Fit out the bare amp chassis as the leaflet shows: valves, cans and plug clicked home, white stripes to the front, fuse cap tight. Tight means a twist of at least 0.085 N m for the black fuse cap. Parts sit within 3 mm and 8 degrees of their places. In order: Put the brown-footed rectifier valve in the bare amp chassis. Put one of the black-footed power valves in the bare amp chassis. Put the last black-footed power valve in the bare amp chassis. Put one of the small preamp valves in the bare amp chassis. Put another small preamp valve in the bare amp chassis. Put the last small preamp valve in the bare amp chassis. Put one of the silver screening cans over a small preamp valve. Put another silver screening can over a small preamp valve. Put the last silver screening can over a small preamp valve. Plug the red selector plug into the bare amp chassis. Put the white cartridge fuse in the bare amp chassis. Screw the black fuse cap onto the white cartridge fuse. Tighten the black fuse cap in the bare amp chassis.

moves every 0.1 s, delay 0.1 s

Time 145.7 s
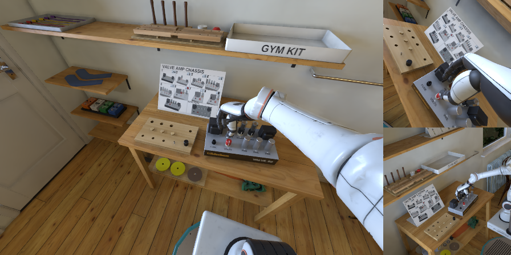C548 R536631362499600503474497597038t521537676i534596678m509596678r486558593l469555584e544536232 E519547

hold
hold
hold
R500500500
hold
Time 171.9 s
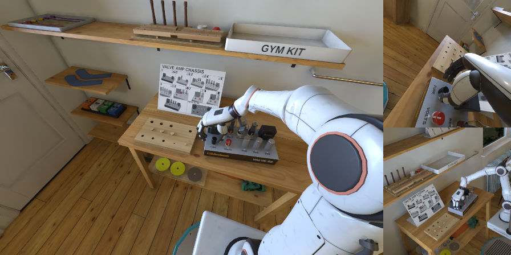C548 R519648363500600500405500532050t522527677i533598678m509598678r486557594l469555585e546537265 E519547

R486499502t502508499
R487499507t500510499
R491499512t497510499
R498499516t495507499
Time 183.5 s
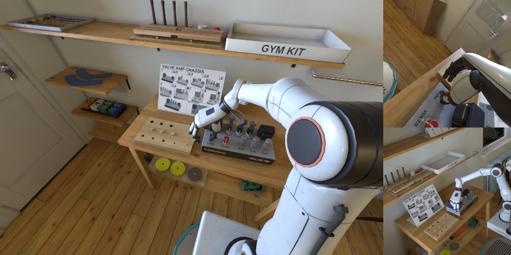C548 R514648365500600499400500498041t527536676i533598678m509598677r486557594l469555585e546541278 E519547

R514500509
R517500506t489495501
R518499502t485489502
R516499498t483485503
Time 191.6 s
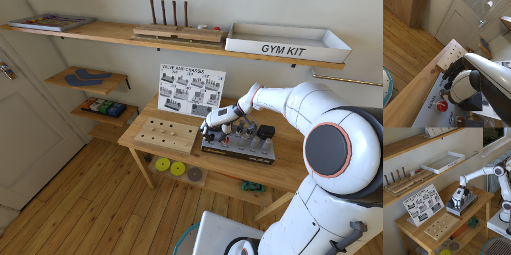C548 R526648363500600500401500516033t521541676i533591678m508600678r486557593l470555584e549539271 E519547

Rt500503500i500495500m501499499
Rt500503500i500495500m500499499
Rt500503500i500495500
Rt500503501i500495500
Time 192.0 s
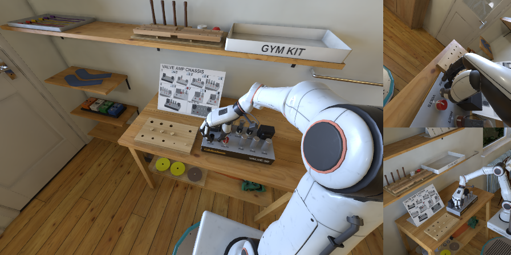C548 R526649364500600499401500516028t522544676i533585678m509602678r486557593l470555584e549539272 E519547

Rt500503500i500495500m500499500
Rt500503500i500495500
Rt500505500i500494500
Ri500494500
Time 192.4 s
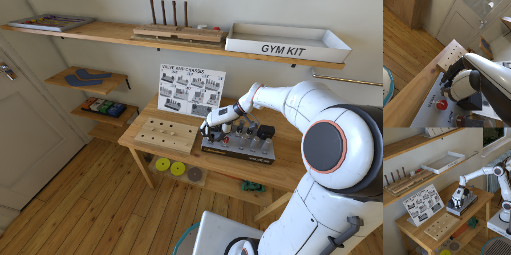C548 R527649364500600500401500517021t522548677i533579678m509602678r486557593l470555584e549539272 E519547

Rt499504500i500494500
Rt499505500
hold
Rt500504500
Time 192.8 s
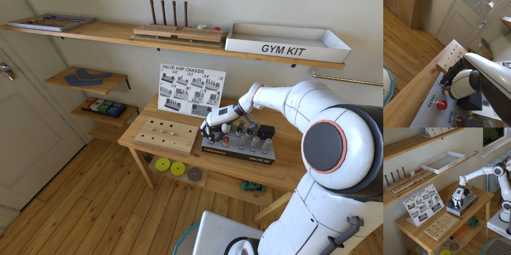C548 R527648364500600500401500517012t521554677i533573678m509602678r486557593l470555584e549539272 E519547

Rt500505500
hold
Rt500501499i500498499m500498499
Rt501507497i499495498m500494498r500500498l500500498
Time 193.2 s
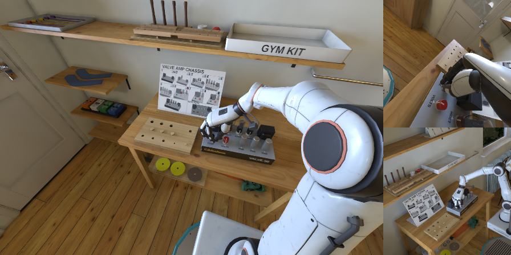C548 R527649364500600500401500517008t521558677i534573678m509602678r486557593l470555584e549539272 E519547

Rt502514494i498491497m500491497r500500496l501500496
Rt502519493i497490496m499489497r500500496l501501496
Rt502510496i498493497m499493498r500500496l502501496
Rt501501500i499497499m500498500r500500496l501501496
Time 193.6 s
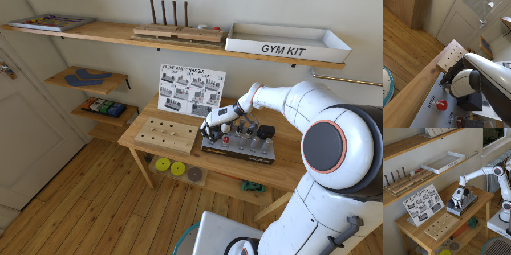C548 R526649364500600499401500517002t520562675i533572678m509599678r486557589l470556580e549539272 E519547

Rt501497501i500498500m500499500r500500496
Rt501497501i500498500m500499500r499501496l500500497
Rl500501498
Rt501500500i499498499m500498499r499502499l500501500
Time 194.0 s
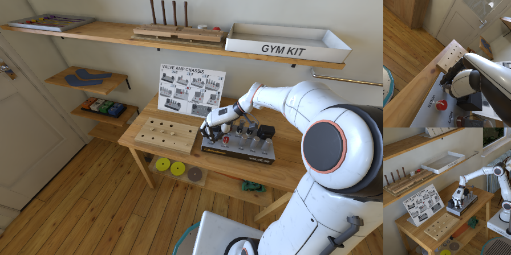C548 R526648364500600500401500517007t520558676i534571678m509601678r486558584l470557576e549539272 E519547

Rt502504499i499497499m500496499r500501501l500500501
Rt502506498i499497498r500502498l500500499
Rt501501499i500499499m500498499
Rt501500500r500501499l501500499
Rr500499502l501500501
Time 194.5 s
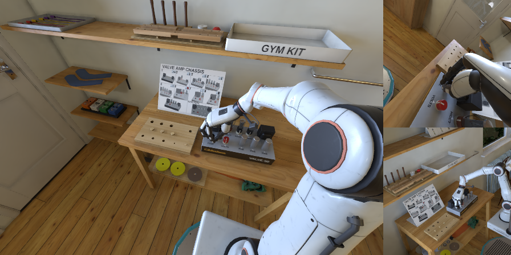C548 R526649364500600500401500517006t520559675i534571678m509601678r486560583l469558575e549539272 E519547

Rl501500502
hold
Rr500500501
Rl500500501
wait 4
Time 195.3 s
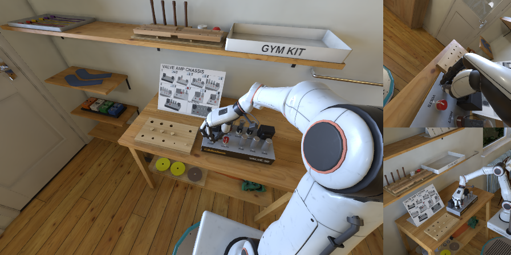C548 R527649364500600500401500517007t520558676i534571678m509601678r486559586l469557578e549539272 E519547

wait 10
R501499499501506500500
R501499499501516500500
R501498499500523500500
R501498499500525500500
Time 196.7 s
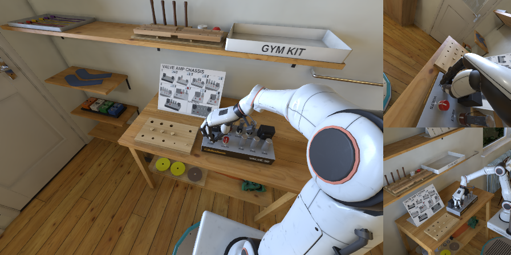C548 R526648364499600499407500536008t520558676i534571678m510604678r486559586l469557578e548538266 E519547

R502499499501520499500
hold
hold
R504500502501501500500
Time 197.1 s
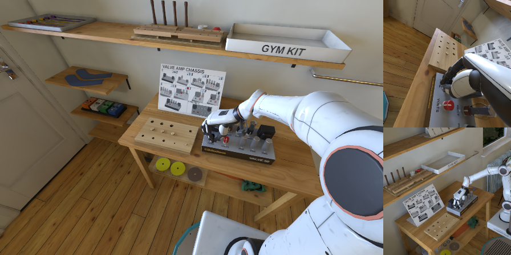C548 R526648363500600499414500552009t520558676i534571678m511606679r486559586l469557578e547536260 E519547

hold
hold
R503499500501512499500
R503499500501521499500
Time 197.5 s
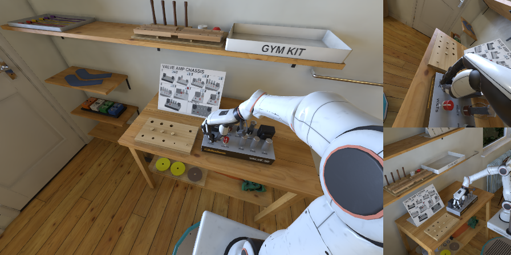C548 R526648364500600499418500557009t520558676i534571678m511606679r486559586l469557578e547536258 E519547

R503499499501515500500
hold
hold
hold
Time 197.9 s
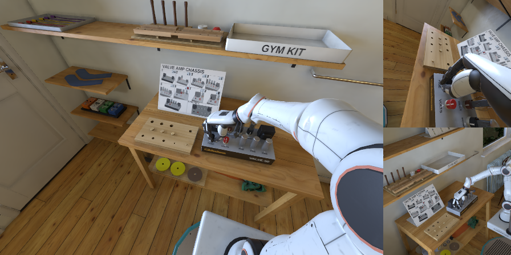C548 R526648364499600500426499567010t520558676i534571678m511608679r486559586l469557578e546535255 E519547

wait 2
Rt501500500i499500500m498491498r500500501
Rt501493500i501507501m498489498r500500503l501499502
Rt501485501i501516501m498487499r500497505l500500502
Rt501482501i501521500r500497505l500500502
Ri499515500m498485498r500498504l500500502
Ri499509499m498483496r500500503l500500502
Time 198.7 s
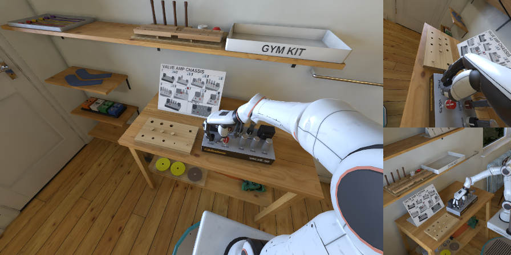C548 R526648364499600500426499567034t521543677i535589678m510607681r486556591l469557580e546535255 E519547

Ri499503500m498480495l500500502
Rt500499500m498478494r500501502l500500502
R505501499500496499500m498477493
R506501499500481499500m498475493l501499501
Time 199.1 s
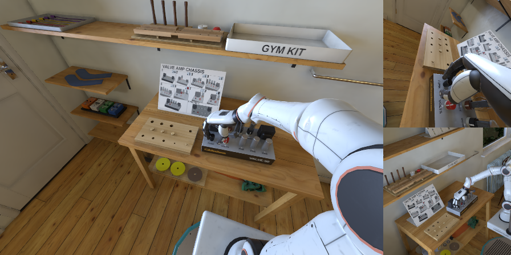C548 R526648364499600500425499566039t521539677i533594678m510605681r486557594l469557583e546535256 E519547

R506501499499468499500m498474492l501499501
R505501498499464499500m499473491
R504501497499469500500t500504500i500495500m500489496l500499501
R504500495498483500500m501495497
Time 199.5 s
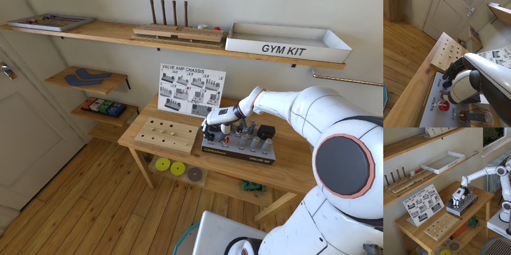C548 R526648365500600502403500526036t521539677i533594678m508600680r486557594l470556584e548539269 E519547

Rt500504500i500495500m501498498
Rt500504500i500495500
Ri500495500m500497499
Rt500504500i500495500m500497499
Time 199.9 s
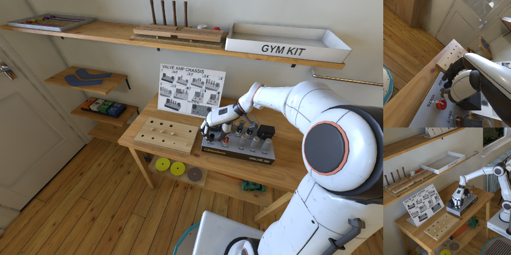C548 R527648364500600500401500517028t522545677i534586678m509602679r486557594l469555584e549539271 E519547

R501500498t500504500i500494500
Ri500495500
Rt500504500i500494500m500497499
Rt499504500i500494500
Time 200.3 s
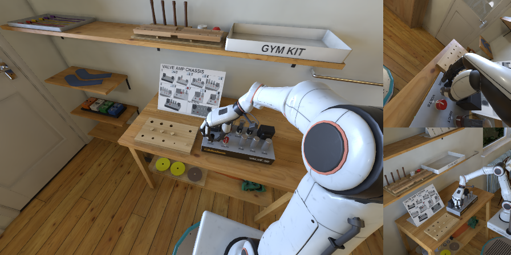C548 R527648364500600500401500517021t522549677i534580678m509602679r486557594l469555584e549539271 E519547

Ri500494500
Rt500504500i500495500m500498499
Rt500504500
Rt500504500
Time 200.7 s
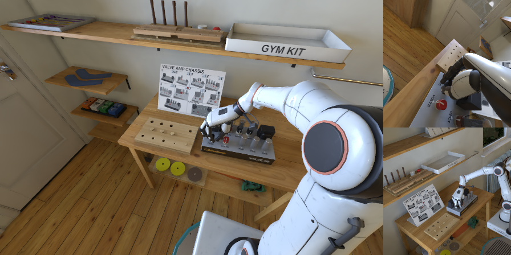C548 R527648364500600500401500517014t521553677i534574679m509603679r486557594l469555584e548539271 E519547

Rt500504500m500498499
Rt500504500
Rt500500499i500498499
Rt501505498i499495498m500495499r499500498l501501499
